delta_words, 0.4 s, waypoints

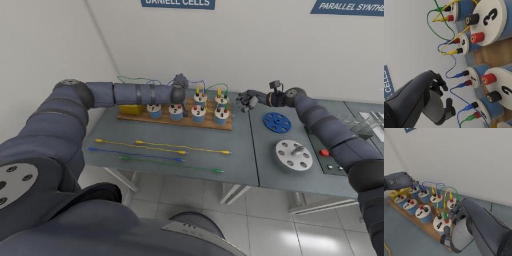R 215 484 488, -70 71 -9, -12 1 99, 9, tips 18 30 106, 18 64 107, 7 44 74, -10 41 66, -21 39 59. L -93 471 622, -59 48 65, -73 1 -68, 9, tips 18 -30 106, 18 -64 107, 7 -44 74, -10 -40 65, -22 -39 59. Base. Camera 644, 0 80 60, 100 0 0

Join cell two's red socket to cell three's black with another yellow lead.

R left 21 down 22 near 68 tipaway 2 cw 5 tipright 24 open 1i500501500m500500500l500500500 L left 71 down 28 near 90 tipnear 7 ccw 15 tipright 8t500500500i500500500m499500500r500500500l501500499 B500500500
